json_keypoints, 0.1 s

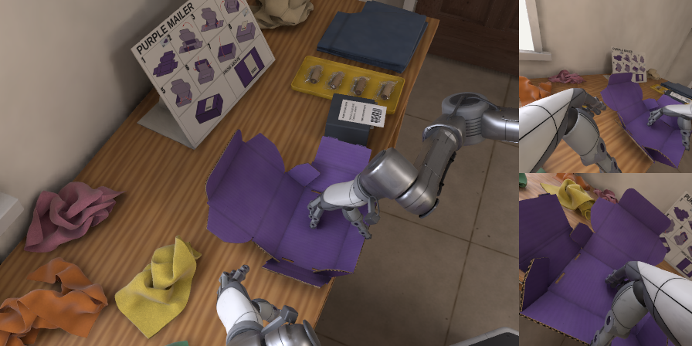R 607 9 815, -17 0 -98, 98 -2 -17, 104, tips 9 -10 133, 25 113 135, 6 113 135, -11 113 132. L 659 277 931, -20 -68 -71, -96 28 0, 104, tips 9 10 133, 25 -112 135, 7 -112 136, -11 -113 132. Base. Camera 460 696 1832, 29 -57 -77, -90 -44 -1
{"right": {"points": [627.5, 8.5, 933.0, 545.8, 10.4, 825.6, 667.6, 7.6, 804.1], "thumb": [8.8, -9.9, 133.1], "index": [24.7, 112.7, 134.7], "middle": [6.2, 112.7, 135.3], "ring": [-10.9, 113.5, 131.6]}, "left": {"points": [682.6, 358.4, 1015.8, 599.8, 294.5, 930.4, 718.6, 260.0, 930.6], "thumb": [8.8, 9.9, 133.1], "index": [25.3, -112.5, 134.8], "middle": [6.9, -112.3, 135.5], "ring": [-11.2, -113.2, 131.7]}, "base": [0.0, 0.0, 0.000]}

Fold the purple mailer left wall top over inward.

{"right": {"points": [628.7, 8.3, 932.1, 547.0, 10.3, 824.7, 668.4, 7.4, 803.2], "thumb": [9.3, -9.7, 133.2], "middle": [6.1, 113.2, 135.5], "ring": [-10.9, 113.6, 131.6]}, "left": {"points": [685.1, 358.7, 1013.8, 602.2, 294.2, 929.1, 721.1, 260.3, 928.8], "index": [25.9, -112.9, 134.4], "middle": [6.9, -112.5, 135.5], "ring": [-11.2, -113.4, 131.7]}, "base": [-0.1, 0.0, 0.000]}
